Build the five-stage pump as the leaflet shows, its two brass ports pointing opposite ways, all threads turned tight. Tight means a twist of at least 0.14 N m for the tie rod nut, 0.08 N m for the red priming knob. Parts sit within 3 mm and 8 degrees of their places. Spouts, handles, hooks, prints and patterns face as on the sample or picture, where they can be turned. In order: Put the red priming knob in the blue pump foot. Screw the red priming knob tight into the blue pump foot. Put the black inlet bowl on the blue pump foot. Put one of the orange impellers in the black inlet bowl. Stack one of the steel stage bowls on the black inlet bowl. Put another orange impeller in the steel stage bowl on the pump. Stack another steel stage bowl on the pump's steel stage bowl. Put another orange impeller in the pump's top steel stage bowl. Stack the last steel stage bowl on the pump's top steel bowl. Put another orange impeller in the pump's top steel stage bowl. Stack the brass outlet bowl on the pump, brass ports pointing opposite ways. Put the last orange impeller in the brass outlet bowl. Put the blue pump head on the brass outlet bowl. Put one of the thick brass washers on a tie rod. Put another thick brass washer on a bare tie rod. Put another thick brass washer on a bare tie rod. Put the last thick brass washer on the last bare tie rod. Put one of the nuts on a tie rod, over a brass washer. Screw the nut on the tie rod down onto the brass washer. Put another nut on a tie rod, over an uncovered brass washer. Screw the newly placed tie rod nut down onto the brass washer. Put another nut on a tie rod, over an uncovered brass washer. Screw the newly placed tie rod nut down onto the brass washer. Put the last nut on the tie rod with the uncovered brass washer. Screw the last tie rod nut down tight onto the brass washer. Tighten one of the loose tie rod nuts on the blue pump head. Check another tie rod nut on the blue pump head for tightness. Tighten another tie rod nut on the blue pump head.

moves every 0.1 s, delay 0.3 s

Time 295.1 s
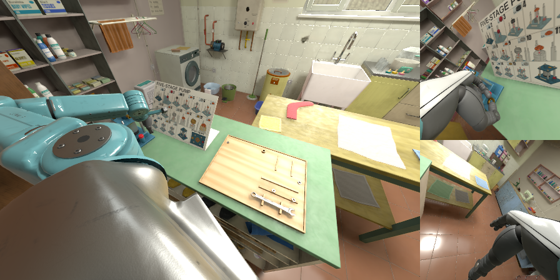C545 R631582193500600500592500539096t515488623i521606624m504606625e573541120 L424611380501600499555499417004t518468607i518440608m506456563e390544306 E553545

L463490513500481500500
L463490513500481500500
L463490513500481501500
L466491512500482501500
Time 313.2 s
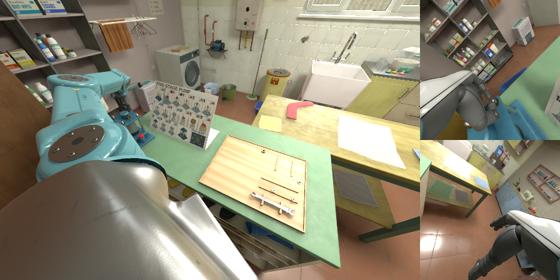C545 R631582193500600500592500539096t515488623i521606624m504606625e573541120 L381611422500600500584500445002t518466607i518443608m506455563e412546337 E553545

Lt500503500i499497500
Lt500504500i499496500
Li499494500m500501505
Lm500502507
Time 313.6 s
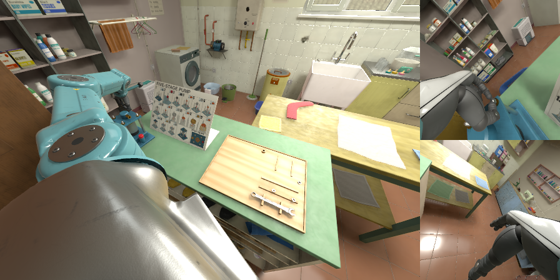C545 R631582193500600500592500539096t515488623i521606624m504606625e573541120 L381611422500600500584500445003t518467607i518443608m506455563e412546337 E553545

Lm500502507
Lm500500506
Lm500500505
hold
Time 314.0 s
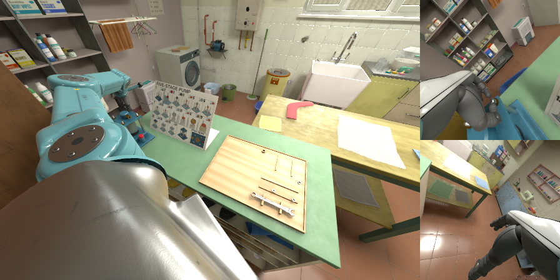C545 R631582193500600500592500539096t515488623i521606624m504606625e573541120 L381611422500600500584500445010t518471607i518437608m506456567e412546337 E553545

hold
L504503492
L508506487
L511504498
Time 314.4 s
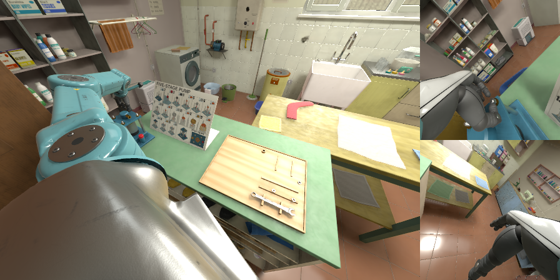C545 R631582193500600500592500539096t515488623i521606624m504606625e573541120 L381611422500600500584500445010t518471607i517435608m506457573e412546337 E553545

L512502512i500501499
L503501519
L491502517499501499500i501504499
L481500506
